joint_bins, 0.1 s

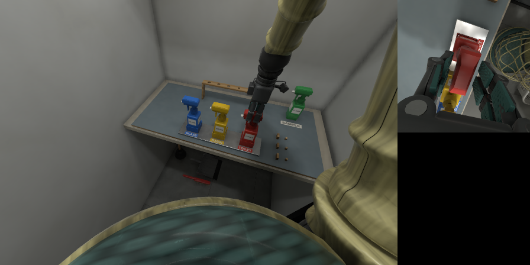R joints 160 -3 -19 130 17 -33 92, 535 -345 210, 0 0 -100, -84 54 0, 46. Torso joints 658. Camera 125 -18 643, 63 -15 -76, -22 -97 0

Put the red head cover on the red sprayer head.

132 126 127 127 128 123 128 195 128
